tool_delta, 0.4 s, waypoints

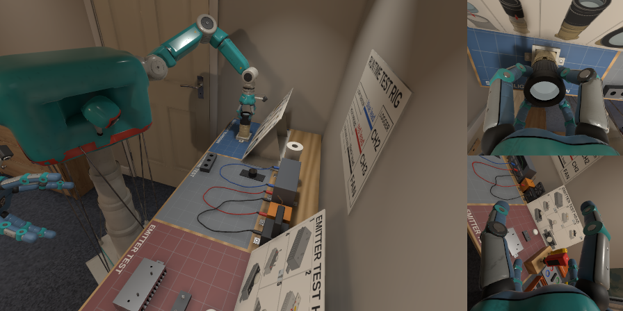R -331 353 299, 93 34 14, 19 -12 -98, 126, tips 0 -73 123, 72 0 123, 0 72 123, -72 0 123. L 94 529 1119, -1 100 0, 56 0 -83, 53, tips 0 33 123, 34 0 123, 0 -33 123, -32 0 123. Base. Camera 664, 3 58 82, 100 -5 0

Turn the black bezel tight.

R500500500 L500500500500500601485t500486496i480500494m500520493r517500495 B499500500
